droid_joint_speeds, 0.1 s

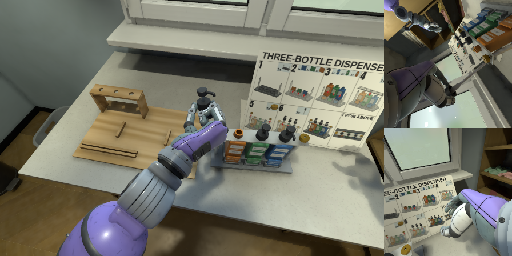R joints 127 118 -115 124 58 -35 78, 397 -444 243, 44 44 -78, 71 -71 0, 39, tips 14 20 124, 23 74 125, 7 74 126, -10 40 66. L joints 14 17 -39 138 -21 -28 -57, 421 -12 277, 100 8 -1, -8 99 -15, 15, tips 15 -25 124, 15 -65 125, 7 -45 63, -10 -42 56. Torso joints 458. Base. Head 3 54. Camera 147 4 574, 58 3 -81, 5 -100 0

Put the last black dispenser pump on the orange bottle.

[-0.01, 0.01, 0.01, 0.01, 0.01, 0.00, -0.01, 0.59, 0.000, 0.000, 0.000, 0.000, 0.000, 0.000, 0.000, 0.000, 0.000, 0.000, 0.000, 0.000, 0.24, -0.39, -0.34, -0.58, -0.41, 0.34, -0.27, 1.00, 0.000, 0.000, 0.000, 0.000, 0.000, 0.000, 0.000, 0.000, 0.000, 0.000, 0.000, 0.000, 0.000, 0.000, 0.000, 0.00, 0.00, 0.00]
